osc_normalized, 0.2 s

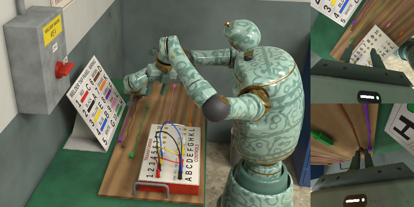R 644 -142 45, 0 -71 -71, 100 1 -1, 14. L 508 269 283, 26 -13 -96, -86 -48 -17, 52. Base. Camera 337 1649 993, 11 -87 -48, -99 -13 1

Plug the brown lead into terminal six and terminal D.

[0.000, -0.001, 0.010, 0.000, 0.000, 0.000, 1.00, 0.000, 0.000, 0.000, 0.000, 0.000, 0.000, 0.06, 0.000, 0.000, 0.000]
